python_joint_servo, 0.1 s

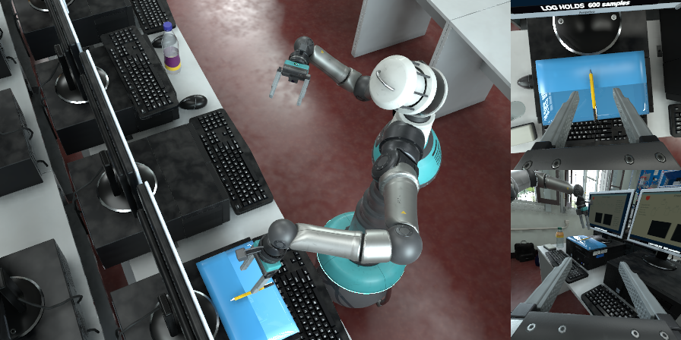R joints 30 25 -4 97 -68 88 -57, 401 -54 1052, -5 100 -7, 100 5 4, 80. L joints 35 116 -42 101 -80 66 41, 297 549 1017, 27 19 -94, 70 -71 6, 58. Torso joints 211. Camera 120 1099 2374, 17 -54 -83, -94 -34 3
right.servo_j([0.517, 0.430, -0.063, 1.695, -1.180, 1.541, -1.001])
right.gripper.move(0.080)
left.servo_j([0.617, 2.031, -0.730, 1.768, -1.389, 1.151, 0.723])
left.gripper.move(0.058)
torso.move(0.211)

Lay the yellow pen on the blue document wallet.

right.servo_j([0.518, 0.429, -0.063, 1.695, -1.181, 1.540, -1.000])
left.servo_j([0.655, 2.099, -0.724, 1.851, -1.344, 1.180, 0.744])
left.gripper.move(0.080)
